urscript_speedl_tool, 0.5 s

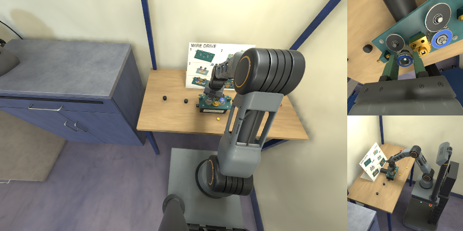R 223 594 471, 0 100 1, 92 0 -40, 36. Base. Head 5 60. Camera 716, 0 86 51, 100 0 0

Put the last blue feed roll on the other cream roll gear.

speedl(in_tool([0.000, 0.000, 0.023, 0.00, 0.00, 0.00]), a=5)
rq_move(184)
set_base([0.000, 0.000, 0.000])
set_head([0.00, 0.00])
